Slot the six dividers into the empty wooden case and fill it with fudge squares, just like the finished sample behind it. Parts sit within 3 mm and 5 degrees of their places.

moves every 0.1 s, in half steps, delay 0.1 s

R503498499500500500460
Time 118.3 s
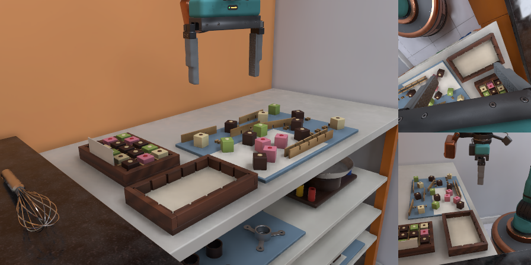C520 R511528400500600500410500456110

R512498507500504500460
R525502521500510500460
R546506543500522500460
R568510565500532500460
R585514585500540500474
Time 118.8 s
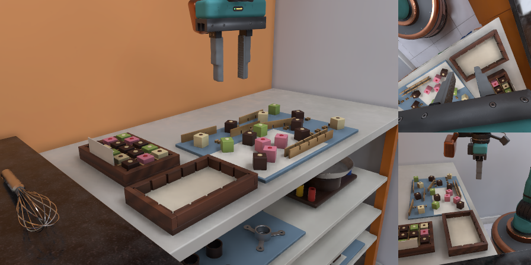C520 R515529404500600500408500462027

R597516596502546501500
R601518601502548501500
R604520603502550501500
R604520603500550500500
R606520604501550498500
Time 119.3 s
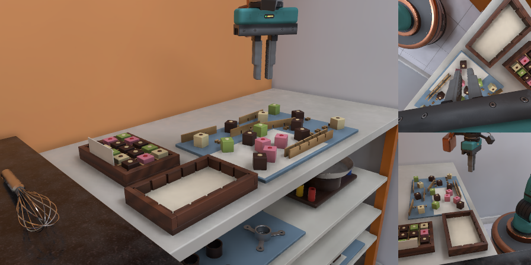C520 R533533423499600499400499492012

R606518604501550498500
R606520604501550498500
R604520603503550499500
R604520603503550499500
R604522603501550498500
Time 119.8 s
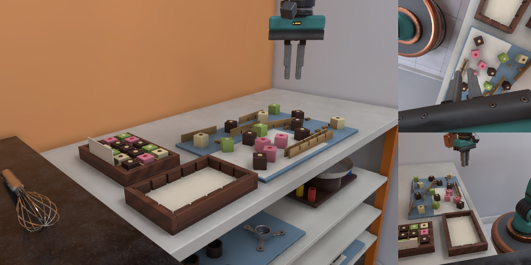C520 R553537443499600499403499526012

R603524605501550498500
R602532604501550498500
R601542601501550498500
R594554592501548498500
R585568585501548498500
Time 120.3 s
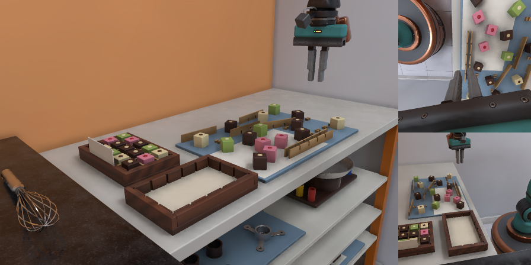C520 R573544463499600499417500556012

R567572564503542499500
R545570542503534499500
R525552521501522498500
R511530509501512498500
hold
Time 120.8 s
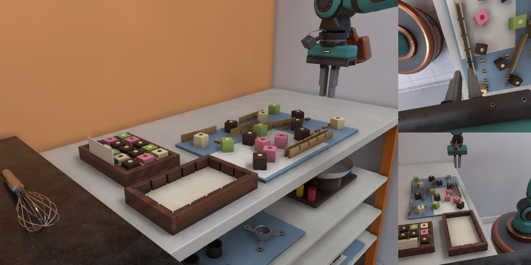C520 R583556473499600499433500575012

hold
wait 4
R500496496
hold
hold
R501498498
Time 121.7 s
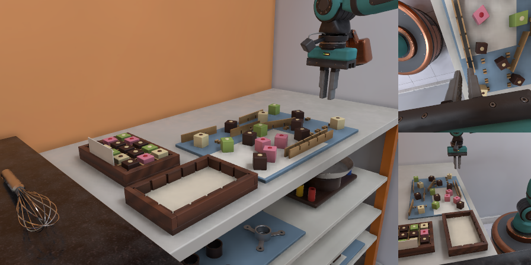C520 R584557473500600500434500575012

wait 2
R501512498
R501530498
R501558498
R503580499
R503594499
